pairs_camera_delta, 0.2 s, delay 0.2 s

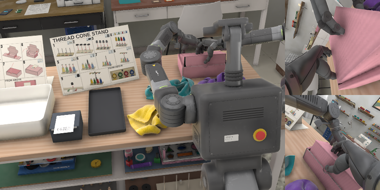R 308 -198 1606, -26 63 73, -48 -74 47, 54, tips 17 11 124, 22 80 125, 4 81 125, -12 77 122, -28 79 109. L 277 -234 1747, 18 59 79, -97 22 6, 72, tips 12 -5 125, 20 -91 126, 4 -92 125, -12 -94 122, -28 -95 107. Base. Camera 856, -5 -83 -56

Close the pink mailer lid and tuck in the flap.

R: position x=+0 y=+0 z=-4 rotation rx=-12.8 ry=+8.3 rz=-6.0 grip=+4 thumb thumb_x=-1 thumb_y=+0 thumb_z=+0 index index_x=+0 index_y=+4 index_z=+0 middle middle_x=+0 middle_y=+3 middle_z=+0 ring ring_x=+0 ring_y=+4 ring_z=+0 little little_x=+0 little_y=+4 little_z=+0 | L: position x=+0 y=+2 z=+1 rotation rx=-0.1 ry=-0.1 rz=+0.0 grip=+4 thumb thumb_x=+4 thumb_y=+3 thumb_z=+0 index index_x=+1 index_y=+0 index_z=+0 middle middle_x=+0 middle_y=+0 middle_z=+0 ring ring_x=+0 ring_y=+0 ring_z=+0 little little_x=+0 little_y=+0 little_z=+0 | base forward=+0 left=+0 turn_left=+0.0
